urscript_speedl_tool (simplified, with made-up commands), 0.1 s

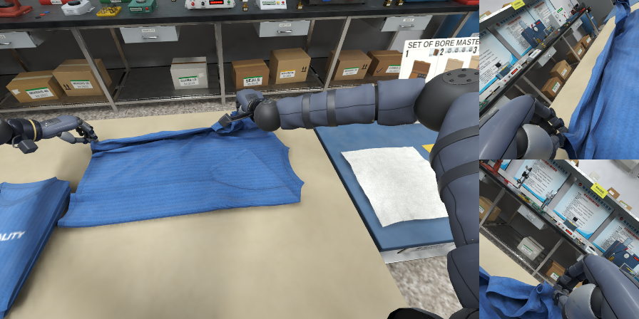R 5 424 577, -13 88 46, -24 -48 84, 0, tips 16 51 119, 19 62 126, 4 57 125, -12 52 122, -28 55 109. L -495 485 506, 17 95 26, -52 31 -80, 0, tips 14 -49 121, 21 -58 126, 4 -49 123, -12 -48 121, -28 -50 109. Base. Head -7 49. Camera 544, 0 75 66, 100 0 0

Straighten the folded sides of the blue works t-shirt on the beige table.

right: speedl(in_tool([0.016, -0.098, -0.033, 0.25, 0.00, 0.04]), a=5)
right: rq_move(255)
right: set_thumb([0.000, 0.000, 0.000])
right: set_index([0.000, 0.000, 0.000])
right: set_middle([0.000, 0.000, 0.000])
right: set_ring([0.000, 0.000, 0.000])
right: set_little([0.000, 0.000, 0.000])
left: speedl(in_tool([0.029, 0.022, -0.010, -0.09, 0.04, 0.23]), a=5)
left: rq_move(255)
left: set_thumb([0.000, 0.000, 0.000])
left: set_index([0.000, 0.000, 0.000])
left: set_middle([0.000, 0.000, 0.000])
left: set_ring([0.000, 0.000, 0.000])
left: set_little([0.000, 0.000, 0.000])
set_base([0.000, 0.000, 0.00])
set_head([0.00, 0.00])
